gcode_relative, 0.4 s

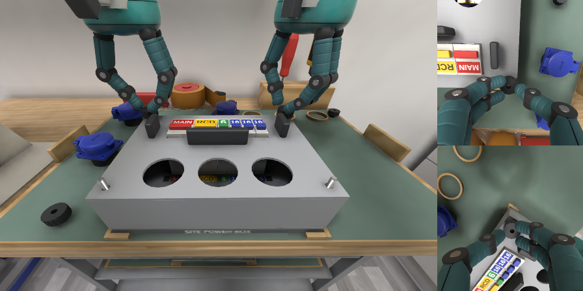R 447 -108 118, 0 0 -100, -80 -60 -1, 12, tips 0 -15 145, 12 14 147, -12 14 146. L 445 115 116, 0 1 -100, 3 100 1, 12, tips 0 15 146, 12 -14 146, -12 -14 146. Base. Head 0 37. Camera 195 0 216, 80 0 -60, 0 -100 0

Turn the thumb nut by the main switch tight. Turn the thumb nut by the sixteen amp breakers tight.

T1 G91 G1 X0.1 Y-0.1 Z-6.6 A0.0 B-0.1 C-10.1 S11.6
T2 G91 G1 X0.8 Y0.4 Z-6.0 A0.0 B-0.3 C-10.2 S11.3
